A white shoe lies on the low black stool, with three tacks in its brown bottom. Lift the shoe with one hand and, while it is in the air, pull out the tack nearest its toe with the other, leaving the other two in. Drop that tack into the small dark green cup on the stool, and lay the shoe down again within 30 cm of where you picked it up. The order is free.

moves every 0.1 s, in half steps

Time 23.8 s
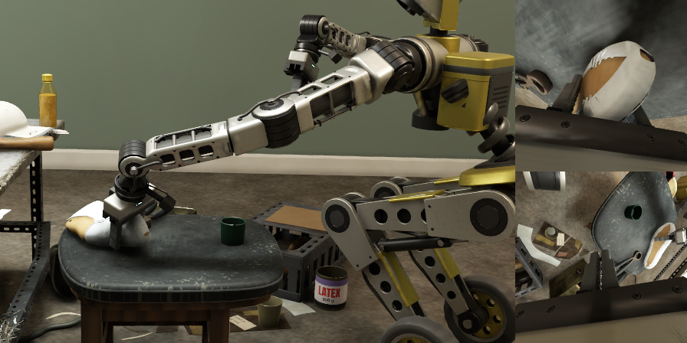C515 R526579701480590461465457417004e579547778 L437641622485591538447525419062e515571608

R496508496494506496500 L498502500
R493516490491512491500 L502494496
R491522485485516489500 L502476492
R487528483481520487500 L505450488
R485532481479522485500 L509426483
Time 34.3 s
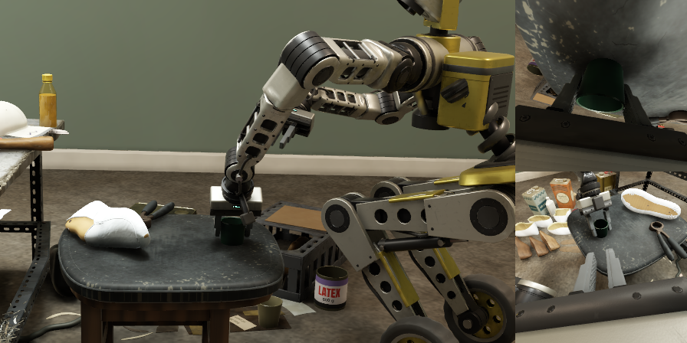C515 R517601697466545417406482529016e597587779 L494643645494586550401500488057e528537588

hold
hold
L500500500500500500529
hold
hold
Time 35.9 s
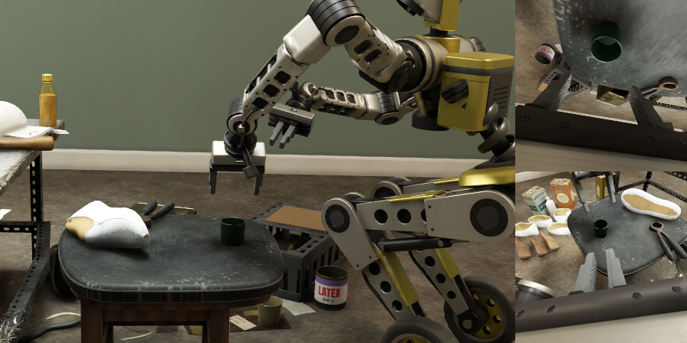C515 R517601697466545417406482529016e597587779 L494615642493587550401499488086e540516587

L500472494
L500488498
L500496500
hold
hold
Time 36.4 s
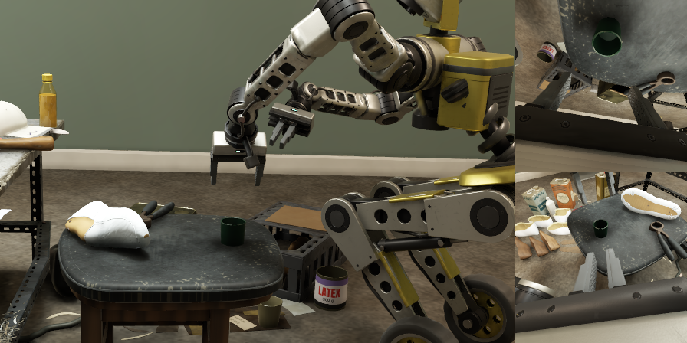C515 R517601697466545417406482529016e597587779 L494611641494586550401500488086e542514586

hold
hold
hold
hold
hold
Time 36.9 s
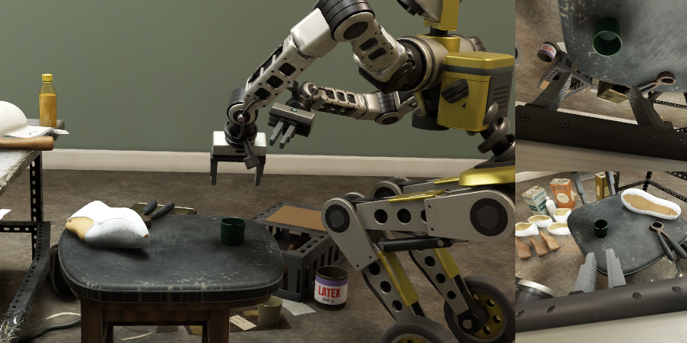C515 R517601697466545417406482529016e597587779 L494611641494586550401500488086e542514586

done
